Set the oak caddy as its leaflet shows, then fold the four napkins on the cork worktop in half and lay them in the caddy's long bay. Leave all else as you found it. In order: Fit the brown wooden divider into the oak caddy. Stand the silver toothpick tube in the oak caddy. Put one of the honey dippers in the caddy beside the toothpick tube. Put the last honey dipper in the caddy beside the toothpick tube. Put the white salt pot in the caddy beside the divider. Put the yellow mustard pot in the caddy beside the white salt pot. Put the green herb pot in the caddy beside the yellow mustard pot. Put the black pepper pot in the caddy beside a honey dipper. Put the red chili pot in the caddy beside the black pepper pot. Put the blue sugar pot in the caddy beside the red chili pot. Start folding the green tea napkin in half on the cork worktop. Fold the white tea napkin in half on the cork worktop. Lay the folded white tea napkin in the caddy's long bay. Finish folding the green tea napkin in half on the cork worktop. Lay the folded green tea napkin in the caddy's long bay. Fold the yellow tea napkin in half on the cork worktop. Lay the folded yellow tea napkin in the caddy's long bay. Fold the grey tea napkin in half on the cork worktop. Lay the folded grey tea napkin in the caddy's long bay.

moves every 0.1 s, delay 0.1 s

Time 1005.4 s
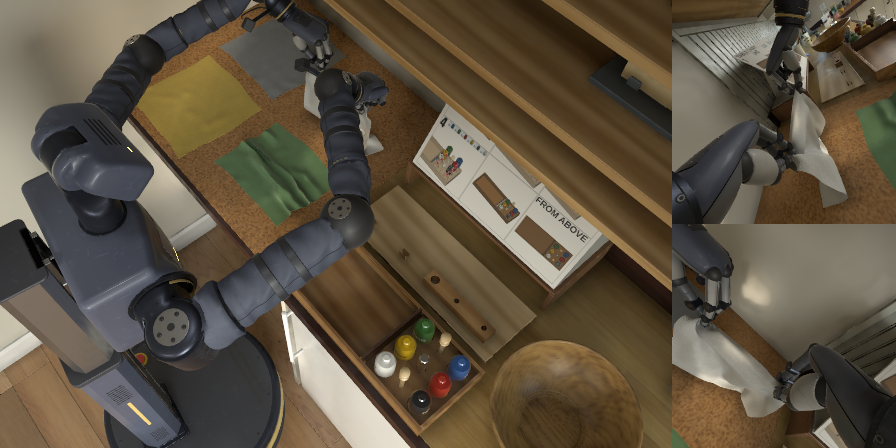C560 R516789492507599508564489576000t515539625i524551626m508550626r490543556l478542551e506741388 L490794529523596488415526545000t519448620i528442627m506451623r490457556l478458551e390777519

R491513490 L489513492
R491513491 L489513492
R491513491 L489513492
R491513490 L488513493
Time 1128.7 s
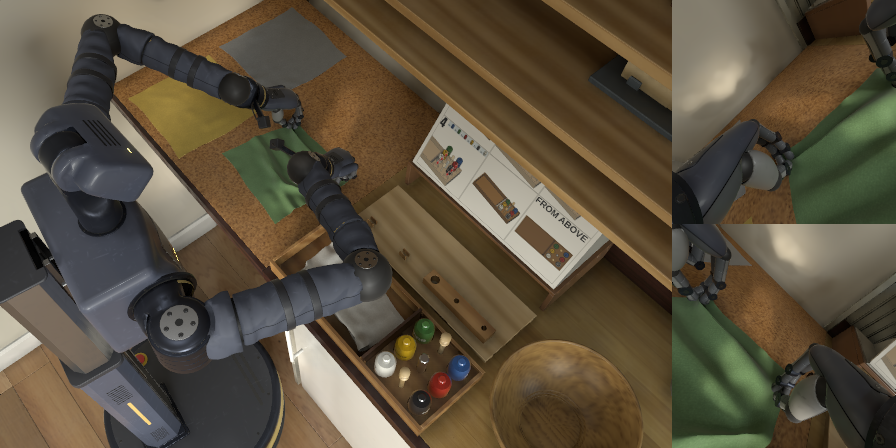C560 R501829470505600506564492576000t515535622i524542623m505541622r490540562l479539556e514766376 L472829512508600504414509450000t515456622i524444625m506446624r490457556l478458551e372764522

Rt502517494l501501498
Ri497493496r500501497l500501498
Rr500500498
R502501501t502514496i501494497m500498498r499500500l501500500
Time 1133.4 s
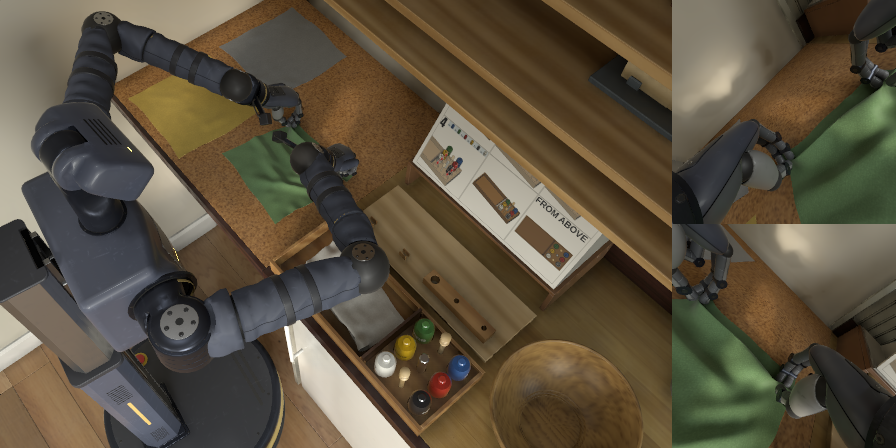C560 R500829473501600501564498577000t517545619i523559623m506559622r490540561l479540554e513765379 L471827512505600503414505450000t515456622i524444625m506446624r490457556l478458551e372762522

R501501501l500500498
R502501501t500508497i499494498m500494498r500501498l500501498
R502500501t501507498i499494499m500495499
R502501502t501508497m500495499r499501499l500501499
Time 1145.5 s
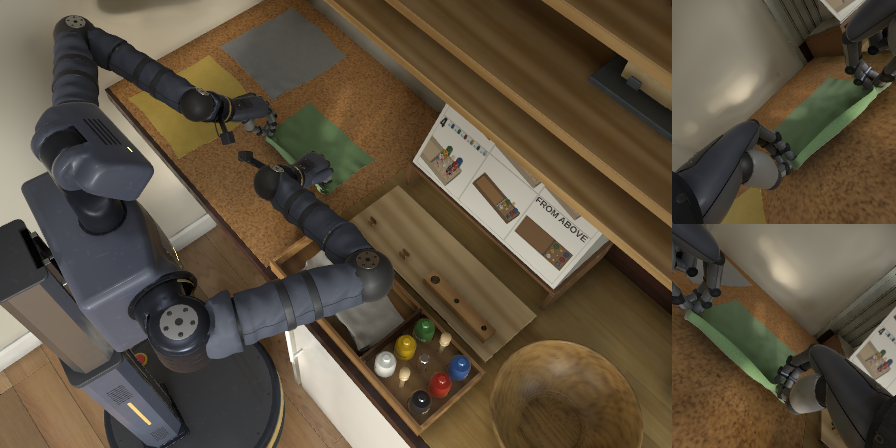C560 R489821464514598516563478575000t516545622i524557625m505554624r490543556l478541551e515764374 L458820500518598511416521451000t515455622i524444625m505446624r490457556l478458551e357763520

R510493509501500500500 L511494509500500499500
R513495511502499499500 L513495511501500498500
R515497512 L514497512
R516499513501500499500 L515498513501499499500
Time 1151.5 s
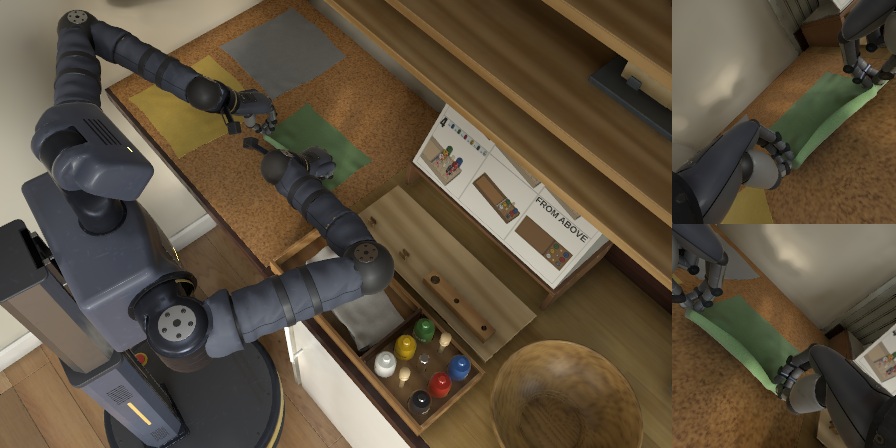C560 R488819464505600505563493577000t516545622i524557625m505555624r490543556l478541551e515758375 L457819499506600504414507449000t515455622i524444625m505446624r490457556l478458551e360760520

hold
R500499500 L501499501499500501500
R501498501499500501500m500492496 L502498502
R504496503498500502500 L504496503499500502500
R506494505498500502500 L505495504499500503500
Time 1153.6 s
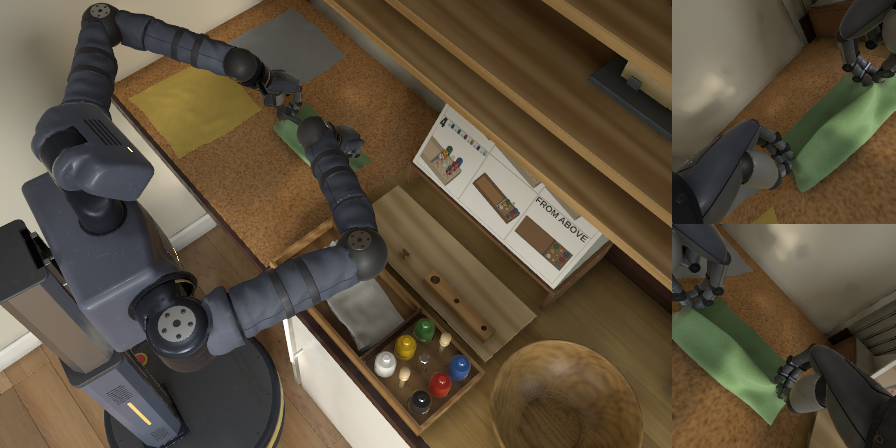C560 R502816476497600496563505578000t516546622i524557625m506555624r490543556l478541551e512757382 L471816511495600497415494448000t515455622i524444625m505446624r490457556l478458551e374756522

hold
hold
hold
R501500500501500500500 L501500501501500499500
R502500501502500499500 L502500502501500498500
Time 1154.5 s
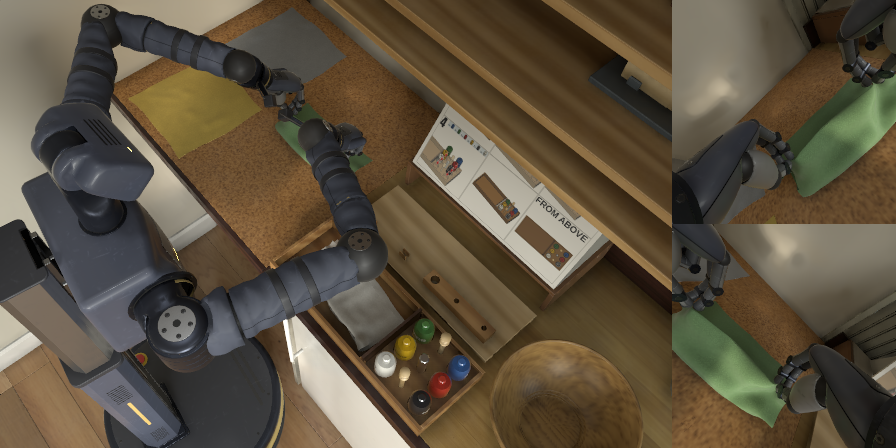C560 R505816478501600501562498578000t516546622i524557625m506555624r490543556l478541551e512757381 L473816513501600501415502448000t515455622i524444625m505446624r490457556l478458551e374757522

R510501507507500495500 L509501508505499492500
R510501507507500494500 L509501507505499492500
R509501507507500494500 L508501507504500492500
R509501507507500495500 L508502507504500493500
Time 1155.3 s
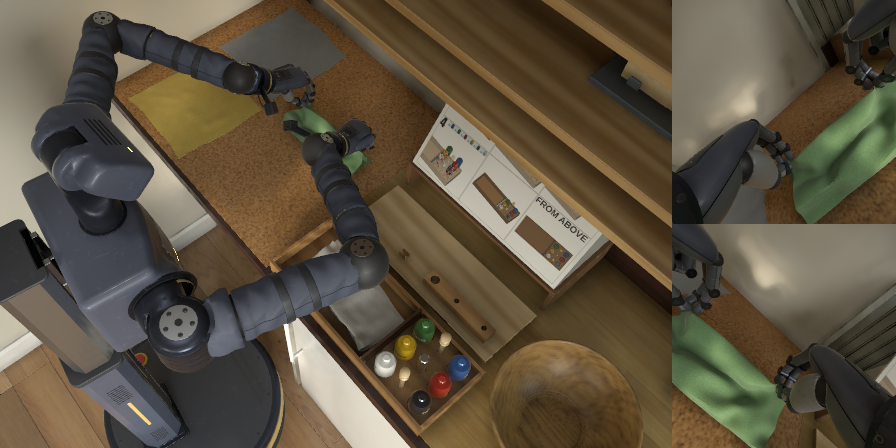C560 R513817486518596523559471575000t516545622i524557625m506554624r490543556l478541551e513763380 L481817521524596515418528449000t515455622i524444625m505446624r490457556l478458551e373763522

R505504503504500497500 L504503503503500496500
R503504502502500498500 L502503502502500497500
R501502501501500499500 L502503501501500498500e502499500
R500502500501500499500
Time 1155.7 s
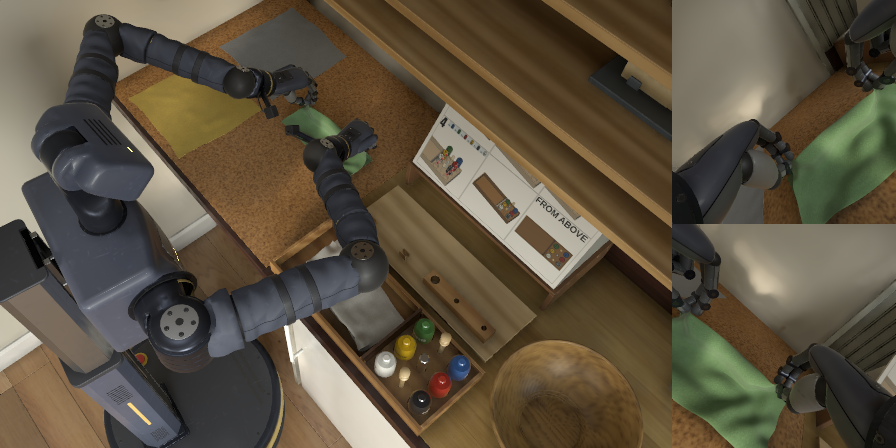C560 R515819487521594526558466574000t516545622i524557625m506554624r490543556l478541551e513765379 L483819522529594518420534450000t515455622i524444625m505446624r490457556l478458551e373764522

hold
hold
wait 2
R500500500 L499501500
R500501500499500501500 L499502499500500501500
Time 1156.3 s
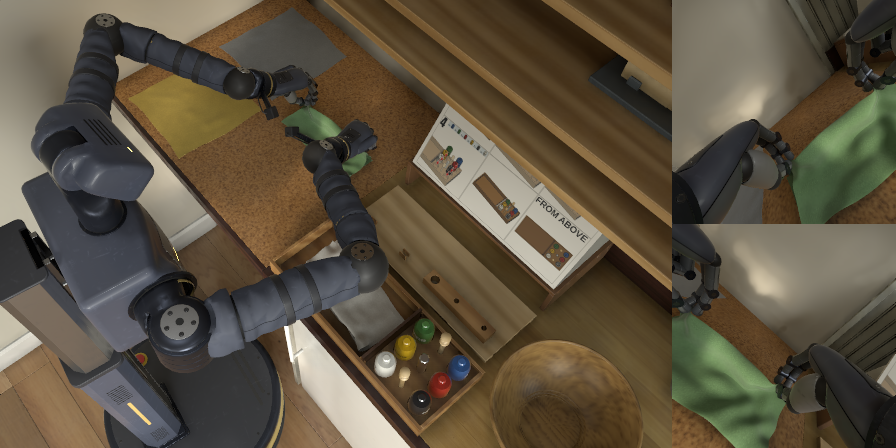C560 R515819487521594527558466574000t516545622i524557625m506554624r490543556l478541551e513766379 L483819522529594518420534450000t515455622i524444625m505446624r490457556l478458551e373764522

R499503500 L500503499499500502500
R499504499498500502500 L500504499498500502500
R499505498496500503500 L499505499498500503500
R498505499496499503500 L498505498497500505500
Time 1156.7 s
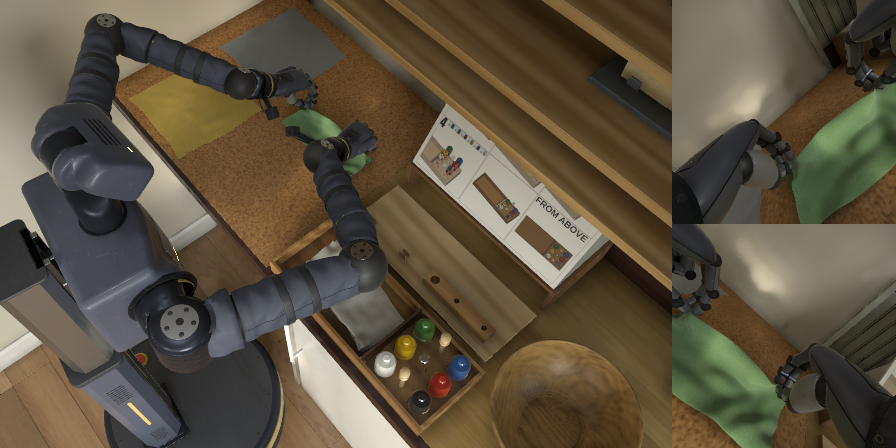C560 R515821487519595523559470575000t516545622i524557625m506554624r490543556l478541551e513765380 L482821521526595516419530450000t515455622i524444625m505446624r490457556l478458551e374764522

R497505499495499504500 L498505498497500506500
R498505498495500504500 L498505498497500506500
R498505498495501504500 L497505497496500506500
R497505497494500504500 L497504497496500506500
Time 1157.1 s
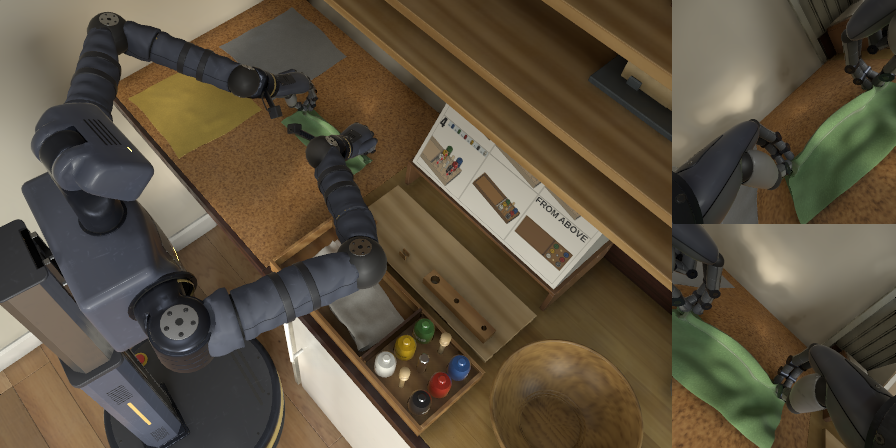C560 R513823486514597518560478577000t516545622i524557625m506554624r490543556l478541551e512765381 L481823521518598512417522448000t515455622i524444625m505446624r490457556l478458551e375763522

R496504497494500504500 L497504497496500506500
R497503498495500504500 L497504497497500506500
R497502498495500504500 L497503498497500505500
R498502498496500504500 L498502498497500504500
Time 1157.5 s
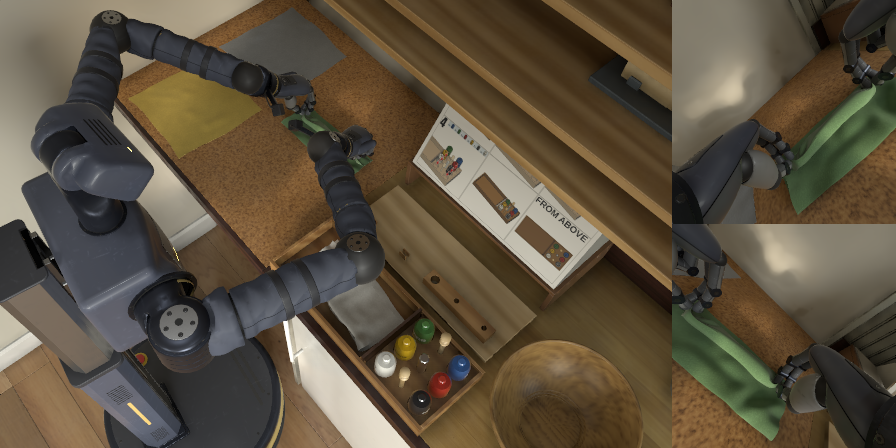C560 R512825484507599508561489578000t516545622i524557625m506554624r490543556l478541551e511763383 L479825519509599506416510447000t515455622i524444625m505446624r490457556l478458551e377761522

R498502499497500502500 L499502498498500503500
R498502499498500501500 L499501499499500502500
hold
hold
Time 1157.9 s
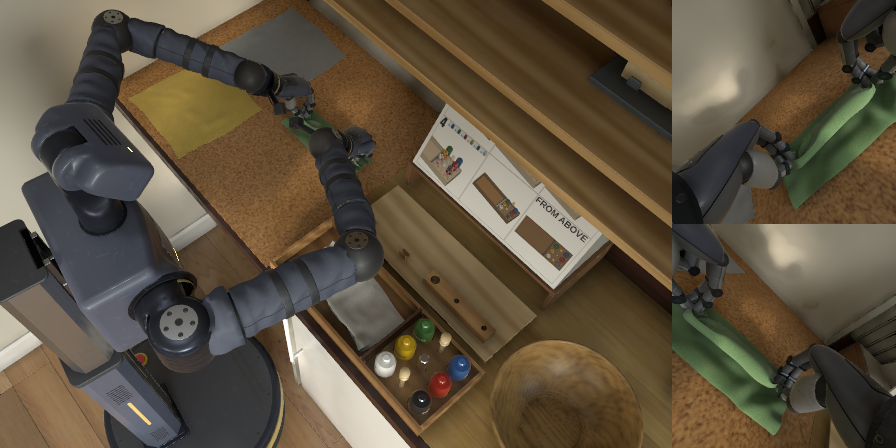C560 R511826484505600505561493579000t516545622i524557625m506554624r490543556l478541551e511763384 L479826519506600504415507447000t515455622i524444625m505446624r490457556l478458551e378761522

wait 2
L500500499
R499500499499500501500 L499501499499500501500
L499501498499500502500
R498501499499500501500 L499500499
R498501499499500501500 L499500499499500501500
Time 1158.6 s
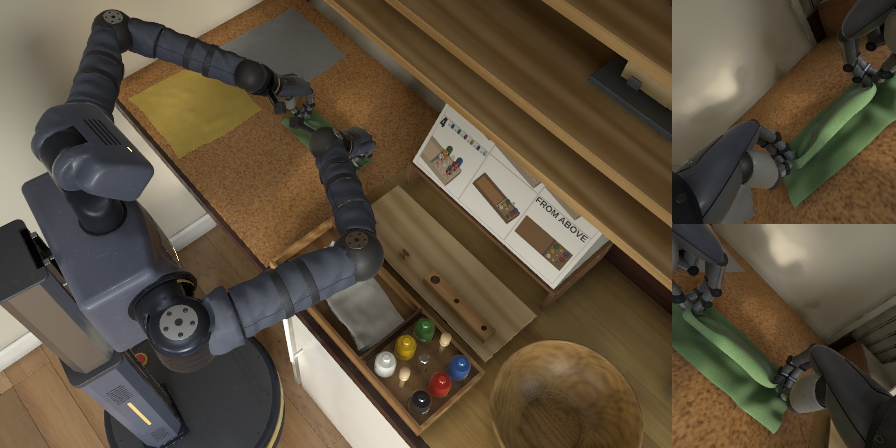C560 R511826484504600504562494579000t516545622i524557625m506554624r490543556l478541551e511763384 L479826518504600503415505447000t515455622i524444625m505446624r490457556l478458551e378761522

R499501499499500501500t501509497i498493498m500495498r500499502l500500501 L499500499499500501500t502491496i498507497m500505497r500501502l500501501
R500500499499500501500t500497501i499499500m500501500r500499504l501498505 L499500499t501502501i499501500m501499500r500501504l500501503
R500500499499500501500t499489503i500502501m500505501r500496507 L500500499500500501500t500510502i500497500m501495501r500502508l501503506
Rt499487502i500504500m500506501r500498507l501498507 Lt500513502i500495500m501493501r500501505l501502507
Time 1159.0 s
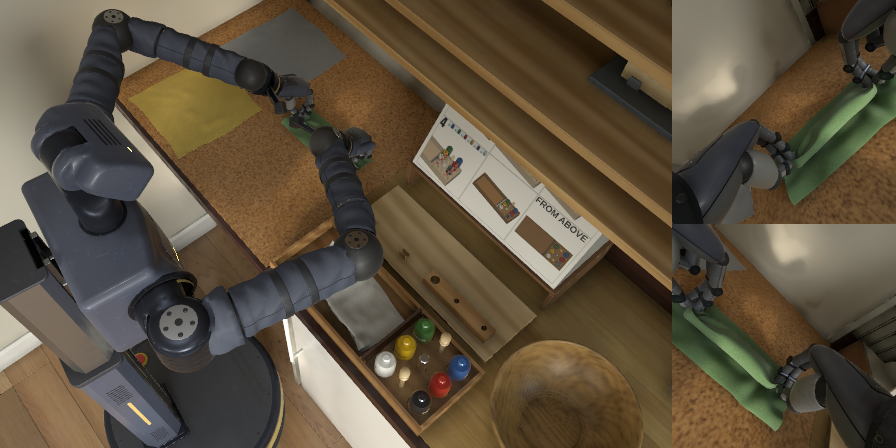C560 R510826483502600503562496579000t516544622i523557625m506556624r490542559l479540554e511763384 L478826518503600502415503447000t515456622i523443625m506445624r490458559l478459553e379761522

R500499500t500487502i500506501m500507501r500499505 L501500500499500501500t500513502i501494501m500492501
R500499501499500500500t500495500i500503500m500503500r500501503l500500503 Lt500507501r500500502
Rt500495500i500505500m500505500r500500502 L500499500t500505500i500496500m500496500
Rt500498500i500503500m500503500r500500501 Li500497500m500497500r500500502
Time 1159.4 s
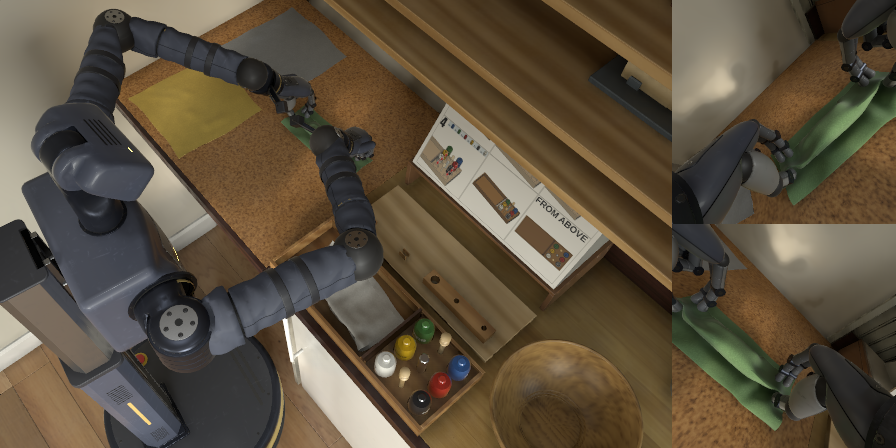C560 R510826483502600502562498579016t515531624i523562626m506562625r490540565l479539559e510763385 L478826518502600501415502447018t515470625i524437626m506437625r490459564l479461559e379761522

R501499499500500501500t500495500i500506500m500506500 L500499500t500504500i500495500m500495500
Ri500503500m500503500 L500498500r500501501
R501498500t500494500i500506500m500505500 Lt500505500i500495500m500495500r500501501
Rt500497500i500503500m500503500 L500498500m500497500
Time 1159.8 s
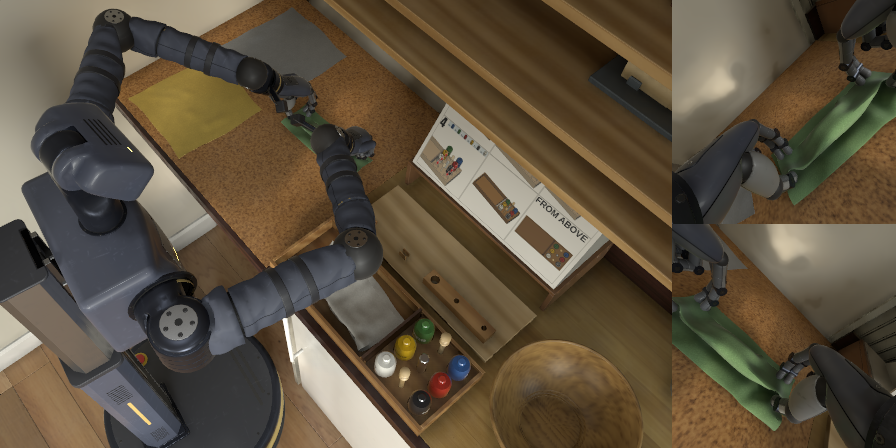C560 R510826483501600501562498579025t515527624i523567625m506567625r490540566l479539560e510763385 L478826518502600501415502447026t515473624i524433626m506432625r490459565l479461559e379760522

R499498500t500494500i500506500m500505500 Lt500506500i500495500m500495500
R500498500t500497500i500503500 L500498500t500503500m500497500
R500498500t500494500i500506500m500506500 Lt500506500i500494500m500495500
R500498500t500497500i500503500m500503500 L500498500t500503500i500497500m500497500
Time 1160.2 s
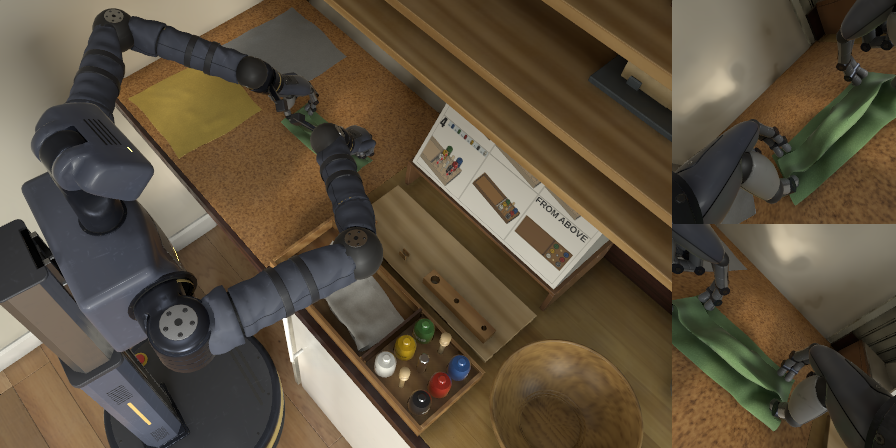C560 R510825483501600501562498579037t515521624i524573626m506573625r490540566l479539560e510762385 L478825518502600501415502447037t515479624i524427626m506427625r490460566l479461559e379760522

R500498500t500494500i500505500m500505500 L500498500t500505500i500495500m500495500
Rt500497500i500503500m500503500 Li500497500m500497500
R500499500t500496500i500503500m500503500 Lt500504500i500497500m500497500
hold
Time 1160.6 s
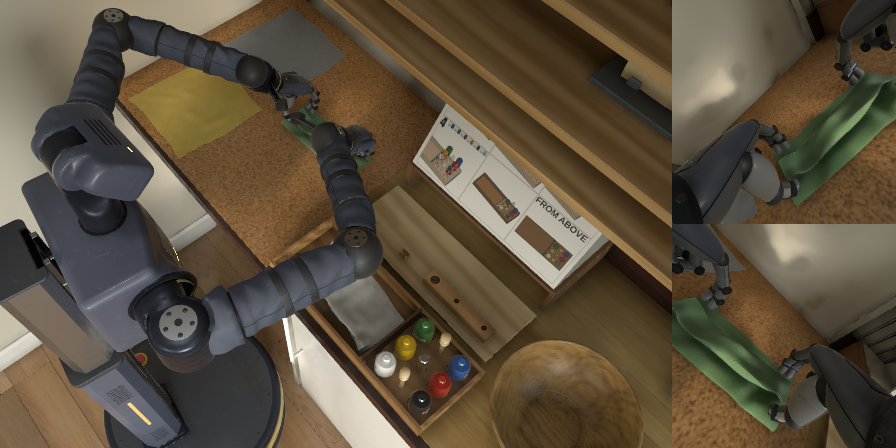C560 R510825483501600501562498579047t515516624i524578626m506578625r490540566l479539560e510762385 L478824518502600501415502447047t515484624i524422626m506422625r490460566l479461559e379760522

L501499500
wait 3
L499500500t500499500
Rt501502500i500499500m500499500 Lt500498500i500501500m500501500
R501500499t500501500 L498501500t501494500i500503500m500503500r500500499
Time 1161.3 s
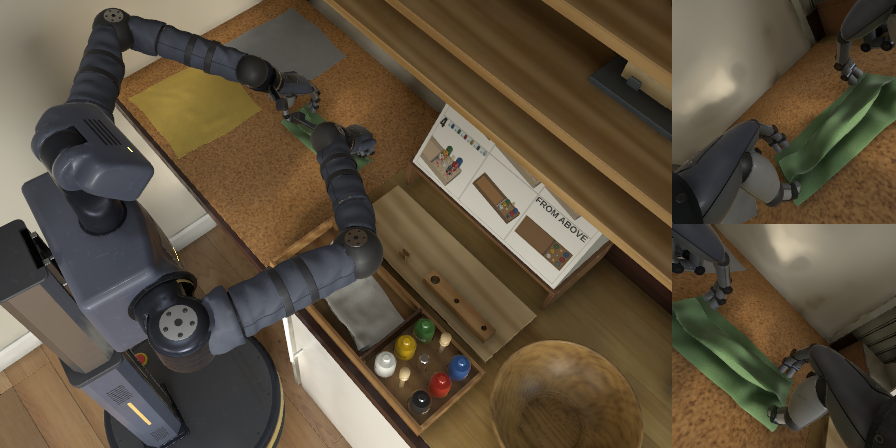C560 R510825483501600501562498579050t515514624i524579626m506579625r490540566l479539560e510762385 L478824518502600501415502447049t515485624i524421626m506421625r490460566l479461559e379760522

R501501499500501499500t500501500 L497502500501501500500t500497500r500499500
R501501499t500505500i500498500m500498500r500500499 L497502500501501499500t500495500i500503500
R500501499501501500500t500502500i500497500m500498500r499500500 L497502500501501499500t501489498i499506499m500506498r500500498l500499498
R500502498501502500500t500506499i500496499m500497499r500500499 L496502501500501499500t500498500i500502500m500502500r500501500l501500500
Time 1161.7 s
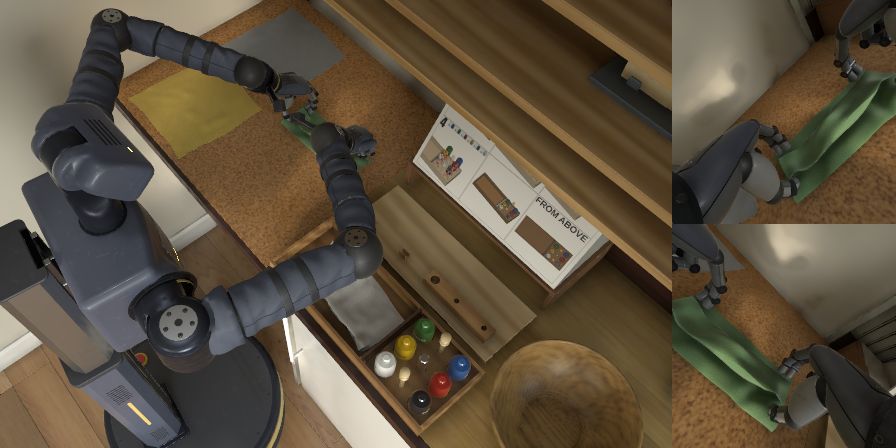C560 R511825483502600502563497578044t515518624i524577626m506577625r490540566l479539560e511762384 L477825518503600502415503448038t515478624i524426625m506425625r490459565l479461559e377760522

R501502498t500501500i500498500m500498500r500500501 L497502501500501499500t500493499i500505499m500505499r500500498l500500499
R501502499t500503500i500498500m500498500r501500500 L497502500501501499500t499502501i500500501m500499501r500500501l500500501
R501502499500501500500t500498500i500500501m500500501 L498502500501501499500t500495500i500503500m500502500r500500499l500500499
R500503499 L498503500t500504501i500500501m500500501r500500502l500500501
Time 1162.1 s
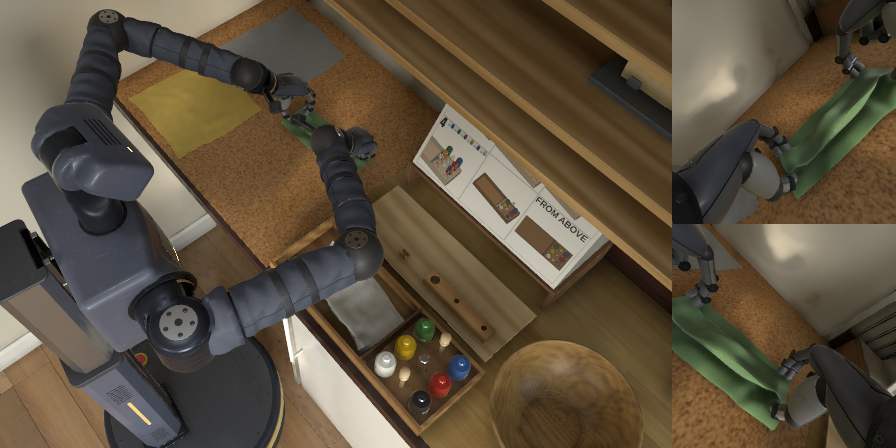C560 R511826483502600502564497577039t515520624i524574625m506575625r490540566l479539560e511763384 L476826519504600503414505449032t515475624i524428625m506427625r490460565l478461559e376761522

R500504500t500498500i500501500 L499503500
R500504500r499500500 L500504500i500499500
R500504500 L500504500
R500504499 L500504500
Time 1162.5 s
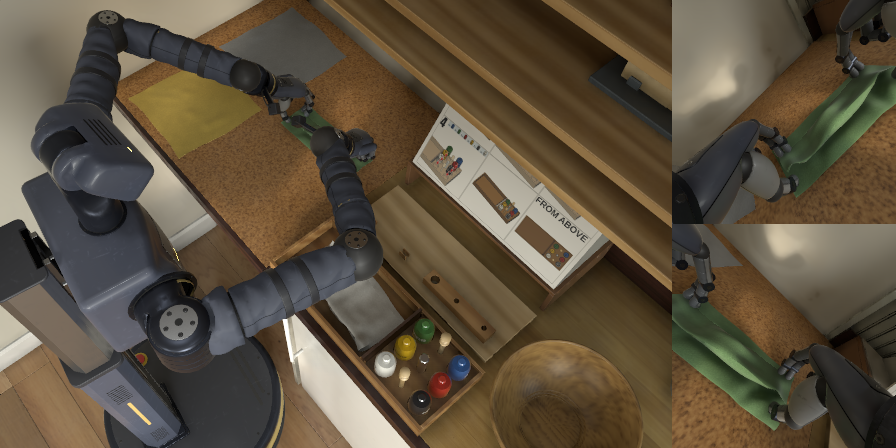C560 R511827483502600502564497577042t515518624i524575626m506576626r490540566l479539560e511763384 L476827519504600503414505449035t515478625i524429626m506428626r490460566l478461559e375762522

R499503500 L500503500
R500502500
R500502500t500498501i500501500m500501500 L500503500t500502500i500498500m500498500
L499503500t500503500
R499502499t500495501i500503500m500503500 Lt500505500i500497500m500497500
R499502499500501500500t501494500 L499503499499499501500t500506500i500497500
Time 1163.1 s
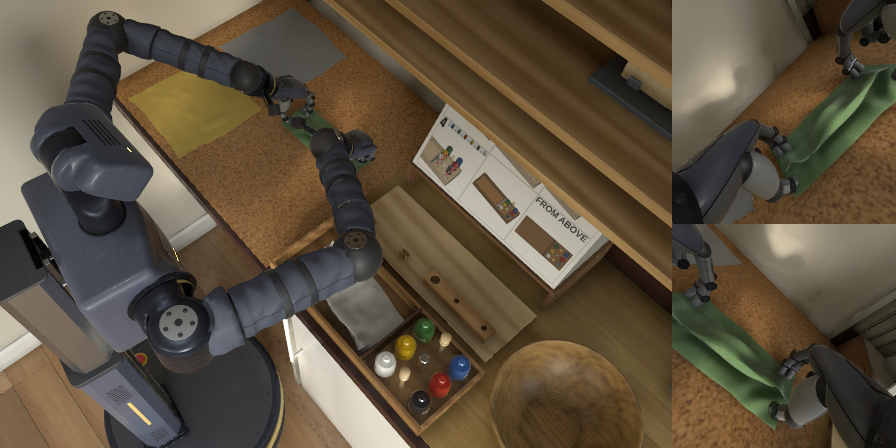C560 R511828482502600502564497577042t515519625i524576626m506576626r490540566l479539560e510764384 L476828519505600503414505450036t515478624i524427626m506426626r490460566l478461559e375762522

R499502498t501493500i500503500 L498503499t501508500i500497500m500497500
R498502498t501491500i500503500m500503500 Lt501510500i500497500m500497500e501498500
R498502498t500490500 Lt501511501i500497500m500497500
R498502498500501500500t500488500i500503500m500503500 L498502499500499501500t501513501i500497500m500497500
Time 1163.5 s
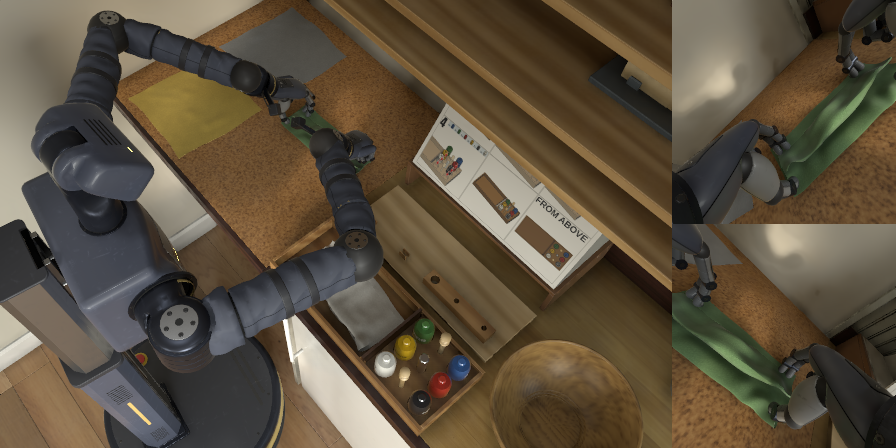C560 R511828482502600502565497576048t515517624i524580626m506580626r490540566l479539560e511764384 L476828518504600502414504449044t515481624i524423626m506423626r490460566l478461559e376761522

R498502498t500488500 L497502499t501512501i500497500m500497500
R498502498t500488500i500503500m500503500 Lt501513500i500496500m500496500
R498502498t499488499i500503500m500503499 L498503498t501513500
R499502497t498489499i500503500m500504500 L497503498t500513499i500496500m500497500
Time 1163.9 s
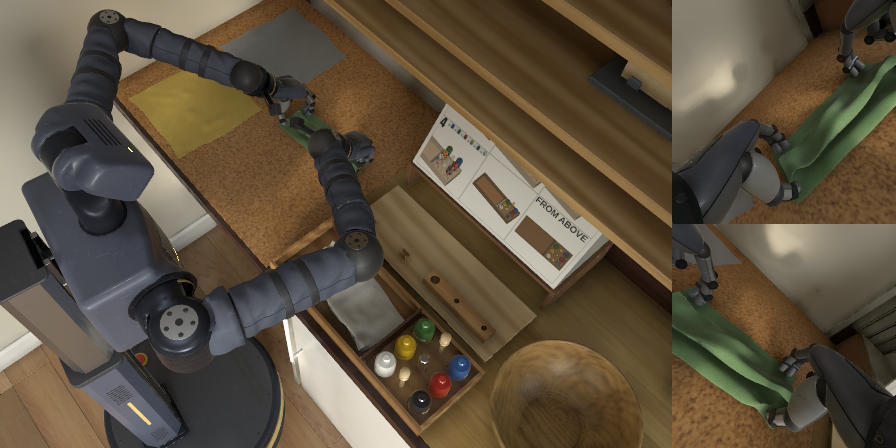C560 R510828482502600502566497575058t517510624i524582626m506582626r490540566l479539560e511764384 L475828518503600502415504448053t515487625i524419626m507419626r490460566l478461559e376761522

Rt498491499i500504500m500504500 L497503498500499500500t500513499i500496500m500496500
R499501498t497493499 Lt500512499
R498501498499501500500t497493499i500504500m500504500 Lt500512499i500496500m500495500
R498501498 L497503499
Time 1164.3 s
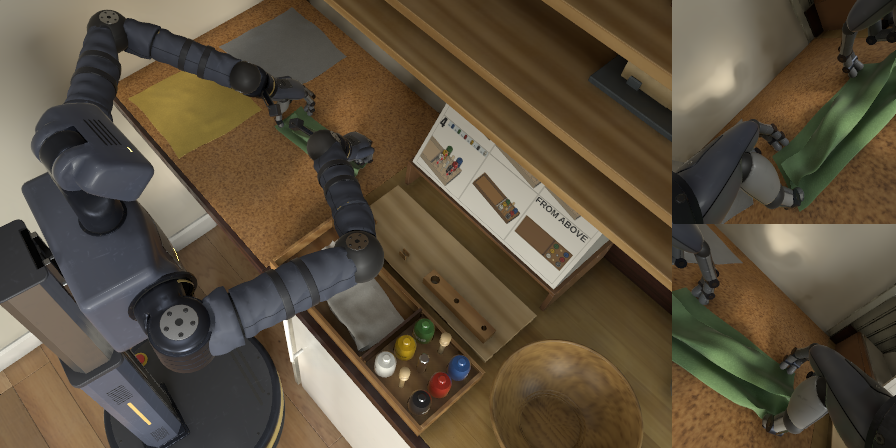C560 R510828481502600502566497575070t516501624i524587626m506587626r490540566l479539560e511764384 L475828518503600502415504447066t516496624i524415626m507415626r490460566l478461559e376761522

R499501498t498497500m500503500
Rt500503501m500499500 Lt499505499
Rt501511502i500497500m500496500r500500499l500500499 Lt499503499
Rt501517501i500494500m500492499r500500497l500500497 Lt499502500
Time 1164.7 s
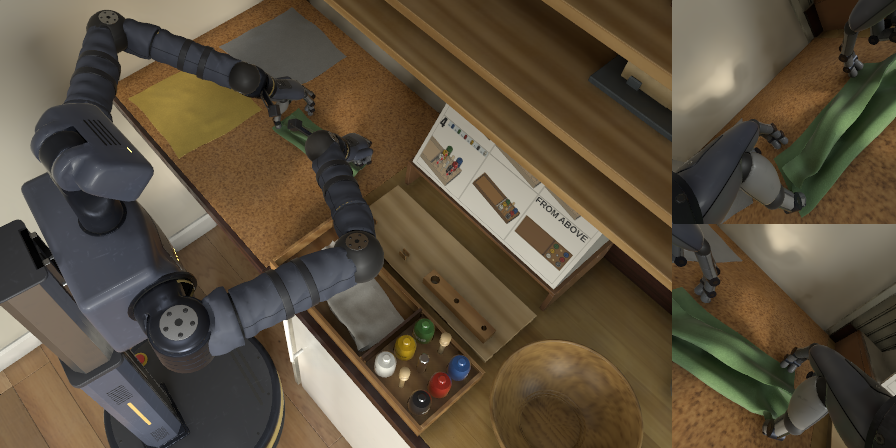C560 R509828480502600502566498575077t514497624i524589626m506590625r490540566l479539560e511764384 L475828518503600502415504447074t516500624i524412626m507411626r490460566l478461559e375761522

Rt501521500i499491500m500490499l501500497 Lt499501500
Rt501517500r500500497 Lt499500500
Rt501511500i500495500m500495500r500500497l501501498 Lt499500500
Rt501506499i500495499m500495500l501500498 Lt499499500
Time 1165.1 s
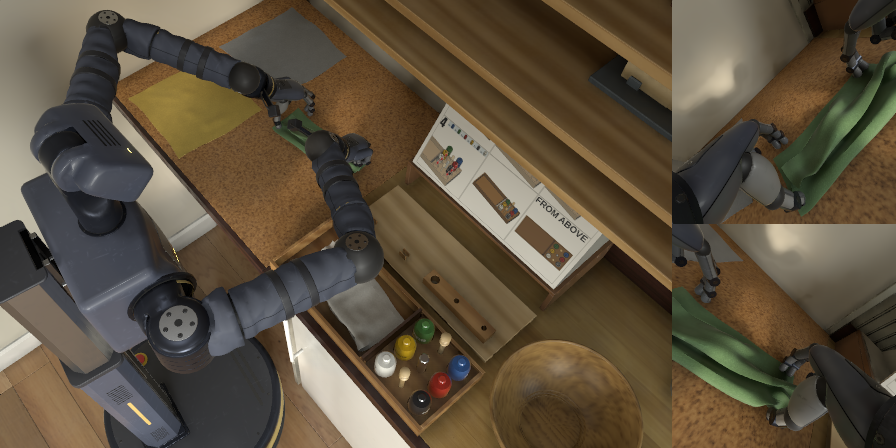C560 R509828480501600501566498575051t515514625i523580626m506579624r490540562l479539556e511764384 L474828517503600502415504447072t515499624i524412626m507411626r490460566l478461559e375761522

Rr500500497l500500498 Lt499499500
Rt500504499i500497499m500497500l500500498 Lt499498500
Ri500498500m500497500r500501498l500501499 Lt499497500
Rt500501500r500502500 L499503501500500500500
Rm500499501l500500501 Lt499496500
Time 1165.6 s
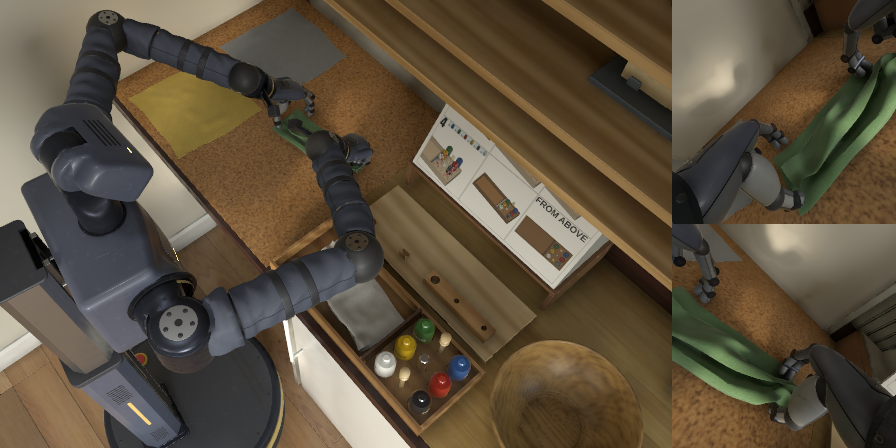C560 R509828480502600501566498575042t515517624i523575625m506573624r490541559l479540554e511764384 L474828517503600502415503447071t515498624i524412626m507411626r490460566l478461559e375761522

Ri501499501r500501502l500500502
Rr500500502 Lt499496501
Rr500499503l501500502 Lt499495501
Ri500499500m500499500l501499502
Lt499494501
R500500501r500500501l500500501 L500502502t499494500
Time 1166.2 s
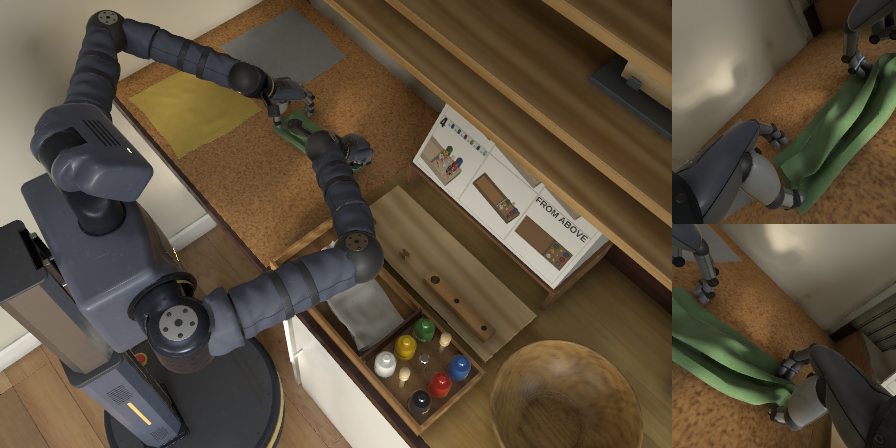C560 R509828480502600502566498575041t515517624i524574626m506573625r490540563l479539557e511764384 L474828517503600501415503447070t515497624i524412626m507411626r490460566l478461559e375761522

R500499501r500500501l500500501 L500500502t499495500i500499500
R500497501t500496500i500505500m500506500r500500502l500500501 L500499501500500500500
R500495501t500497500l500500502 L500496500t500498500i500499500m500499500
R501493500t500488500i500514500m500515500r500500502 L499493499t500499500i500499500
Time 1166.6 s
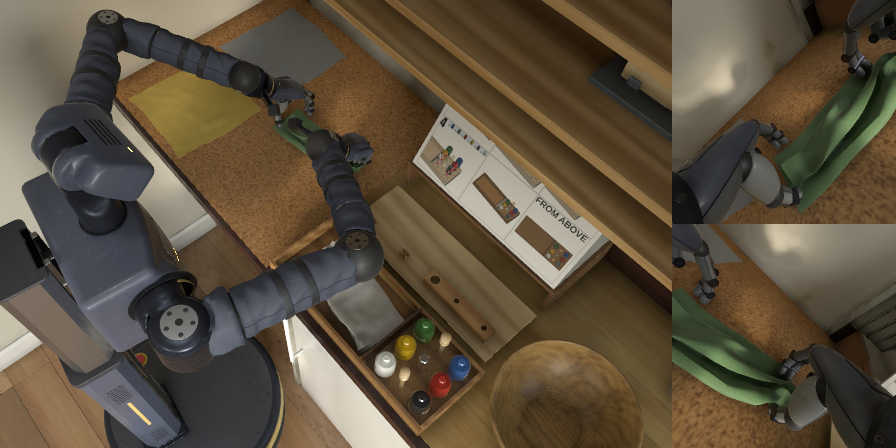C560 R509828480502600501566498575045t515516624i524576626m506575625r490540564l479539558e511763384 L474828518502600501415502447066t514493624i524411626m507411626r490460566l478461559e375761522

R500493500t500497500i500505500m500505500 L499492499t501503500
R500493500500499500500t500490500i500510499m500510500 L499492498500501500500
R499492501t500497500i500503499m500504500 L499492498t501502500i500501500m500501500
R499491502500498500500t500496500i500504500m500504500 L499492497500502501500
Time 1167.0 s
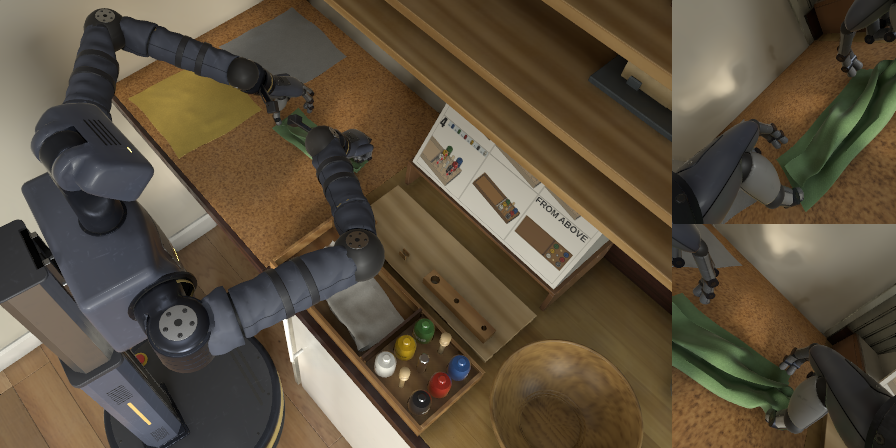C560 R509824481502600501566498575067t515506624i524588625m506588625r490540566l479539559e511761383 L474824517502600501415503448069t515495624i524411626m507411626r490460566l478461559e374760522

R499491502500498500500t500501500i500499500m500499500 L498492496i500499500
R499491502500498500500 L498492496500502500500t500493500i500502500m500503499r500500499
R499493502500498500500t500502500i500499500m500499500 L498493497500502500500t500496500i500504500m500505500r499500500
R499495502500498500500t500509500i500496500m500497500r500500499 L498495497500502501500m500504500r499500500
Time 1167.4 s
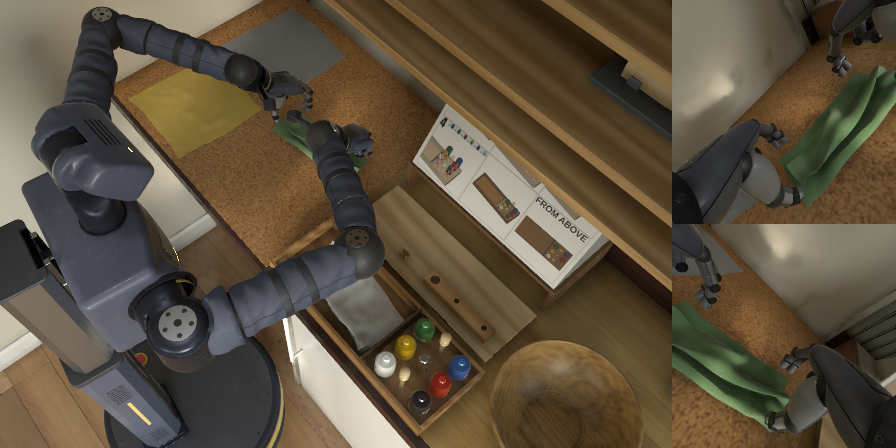C560 R509821482502600501563498578066t515507624i524587625m506587625r490540566l479539559e511760384 L473821515502600501413502451062t515491625i524413626m507414625r490460566l478461559e373759522

R499496502500498501500t500506500i500494500m500495500r500499500 L498497496499502501500t500497500i500504500m500505500r500500501
R499498501500498501500m500495500 L499498496499502500500i500504500r501500500
R499499501500498500500t500503500i500495500m500495500r500500501 L499499496500502500500t500497500i500501500m500502500
Rt500500501i500499500m500499500 L498500496t499500500i500501500
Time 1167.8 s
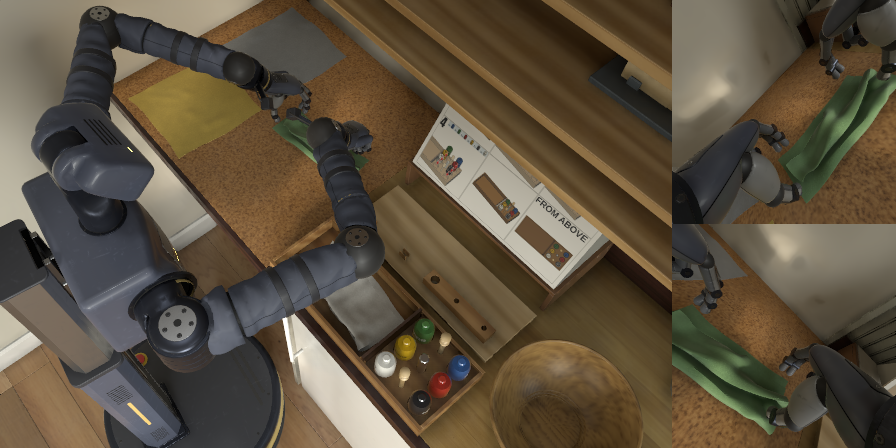C560 R508820482501600501561498579054t515513624i524581625m506582625r490540566l479539559e511759384 L472820514501600501412501453055t515488625i524417626m507418625r490460566l478461559e372758522

R499500501499498500500t500506500i500497500m500497500r500501499 L498500496500502500500t500496500i500505500m500505500
Rt500504500i500495500m500495500r499500500 L498500496t500496500i500505500
R499500501500498500500 L499500496500502501500t500496500i500505500m500505500
R499500501t500504500i500495500m500495500 L499500496500502501500t500496500i500505500m500505500
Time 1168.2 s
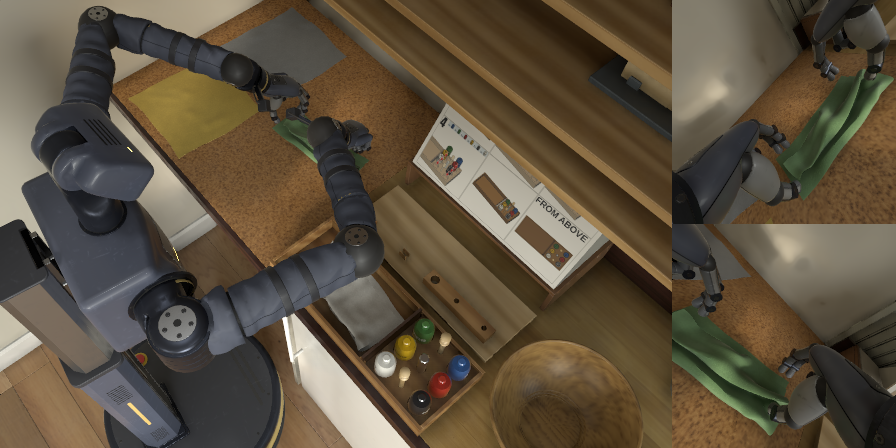C560 R508820483501600501559499581044t515517624i524576625m506577625r490540566l478539559e511759384 L471820512501600501411501455047t515484625i524422626m507423625r491460566l478461559e372758522

R499500501500498501500i500495500m500495500 L499500496t500496500i500506500m500505500
Rt500504500m500495500r501500500 L498500496499502500500t500496500i500506500m500505500
R499500501500499500500t500504500i500496500m500495500 L498500497t500496500i500506500m500505500
R499500500499499500500t500504500i500496500m500495500 L499500497500501500500t500496500i500505500m500505500
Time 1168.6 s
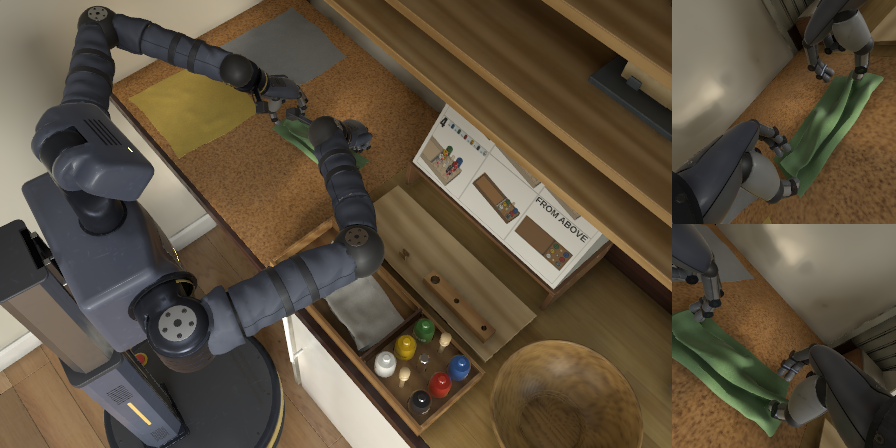C560 R507820483500600501557499582035t515522624i524571625m506571625r490540566l478539559e511759384 L471820511500600500409500458035t515480625i524429626m506430625r491460566l478461559e371758522

R499500500499498500500t500504500i500496500m500495500 L499500497500501500500t500495500i500505500m500504500
Rt500502500i500499500m500499500 Lt500495500i500503500
Rt500507499i499497500m500497499r500500499 L499500499t500499500
Rt500501500i500501500m500499500r499500500 Lt500493498i499504499m500504499r499500499l501500499
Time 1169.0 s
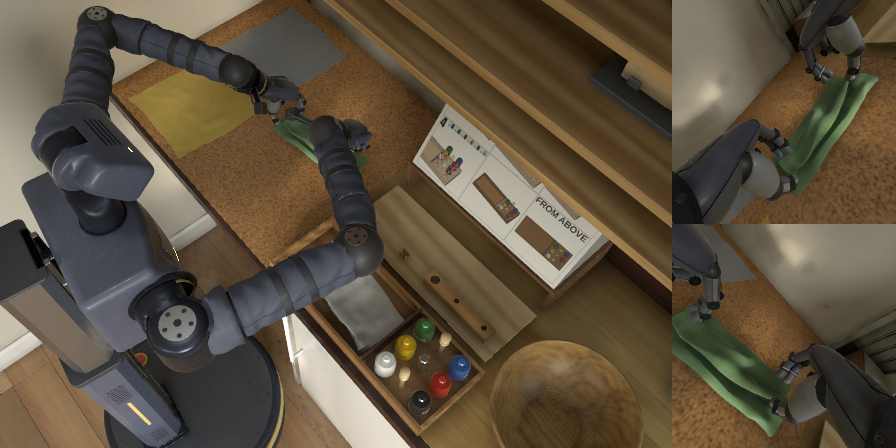C560 R507820483500600500556500583027t515526624i524568625m506567625r490540566l479539559e511759384 L471820510500600500409500459026t515475625i524434626m506433625r491460566l478461559e371759522

Rt500507498i500496499m500496499r500500499l500500499 Lt500498500i500500499m500501500r499500500l501500500
Rt499500500i500499500m500500501r500500501l501500500 Li500499500m500499500
Rt500499500m500501500 Ll500500501
R500500500t500497501l500500501
